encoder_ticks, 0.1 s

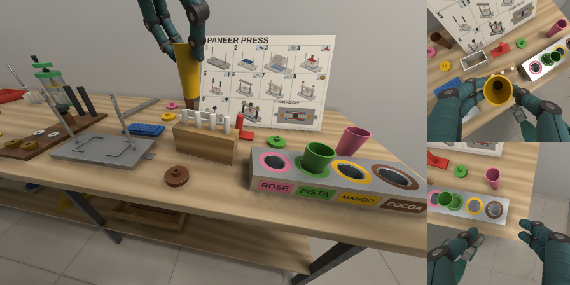R joints 47 70 -28 125 74 -88 123, 428 -253 172, 31 14 -94, 40 -92 0, 69, tips 0 -44 145, 12 43 147, -12 42 146. L joints 64 60 -32 126 -104 99 -44, 431 169 241, 35 -15 -92, -42 -91 -1, 34, tips 0 26 145, 12 -25 146, -12 -25 146. Torso joints 484. Base. Head 21 36. Camera 189 31 255, 76 29 -59, 35 -94 0
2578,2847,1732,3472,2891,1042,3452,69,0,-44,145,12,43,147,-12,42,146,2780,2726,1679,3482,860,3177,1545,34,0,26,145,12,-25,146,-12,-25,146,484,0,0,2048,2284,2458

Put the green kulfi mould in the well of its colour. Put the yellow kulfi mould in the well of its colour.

2579,2847,1732,3471,2891,1042,3452,70,0,-44,145,12,43,147,-12,42,146,2780,2725,1679,3483,860,3178,1546,19,0,9,139,12,-12,142,-12,-10,142,484,19,14,1976,2283,2457
